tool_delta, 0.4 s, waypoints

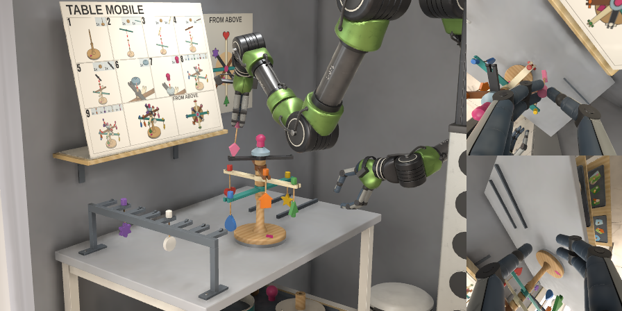R 320 535 1805, -57 72 40, 39 67 -64, 37, tips 0 -28 145, 12 27 147, -12 26 147. L 13 321 1867, -13 99 4, -1 -4 100, 5, tips 0 12 145, 12 -9 146, -12 -11 146. Base. Camera 1405, 0 22 98, 100 0 0

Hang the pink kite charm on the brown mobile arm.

R500500500500500500499t500500500i500501500m500500500 L445511550503485516495t500494498i500505498m500507497 B500500500
